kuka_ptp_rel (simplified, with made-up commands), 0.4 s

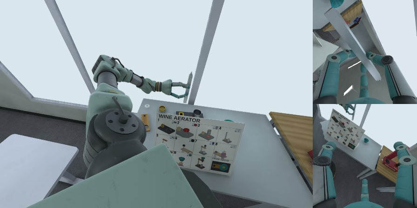R joints 10 63 32 125 -89 97 -138, 365 -297 436, 39 82 -42, 89 -46 -6, 142, tips 0 -82 147, 71 41 147, -71 41 147. L joints 63 86 -107 80 27 67 -74, 485 509 252, 84 -54 -1, 54 84 1, 30, tips 0 11 147, 23 -17 147, -23 -17 146. Torso joints 448. Base. Head 63 44. Camera 65 71 687, 32 64 -70, 89 -45 -1

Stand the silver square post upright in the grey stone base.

R: PTP_REL {A1 0.07, A2 0.07, A3 -0.45, A4 -0.48, A5 -0.02, A6 -0.08, A7 -0.40}
L: PTP_REL {A1 0.11, A2 -0.17, A3 0.07, A4 0.00, A5 0.07, A6 -0.41, A7 0.20}
L: GRIP(15.1)
SET_base({forward -0.5, left 0.5, turn_left 0.02})
